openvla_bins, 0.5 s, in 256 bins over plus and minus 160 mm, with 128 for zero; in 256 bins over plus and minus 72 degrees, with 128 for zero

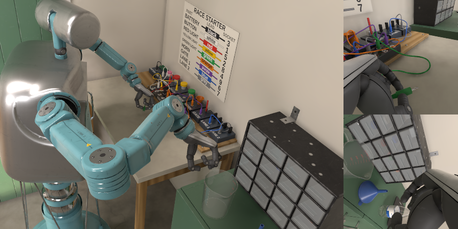R 99 170 987, 6 99 11, 95 -10 29, 12, tips 17 28 107, 17 66 108, 7 43 74. L -139 -20 1673, -11 99 -3, -99 -11 -2, 1, tips 18 -35 106, 19 -57 108, 7 -45 63. Base. Camera 994, 9 -81 -58

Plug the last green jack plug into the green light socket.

128 128 128 128 128 128 32 128 128 128 128 128 128 128 128 128 182 60 118 173 165 140 0 128 129 128 128 127 128 128 128 128 128 128 128
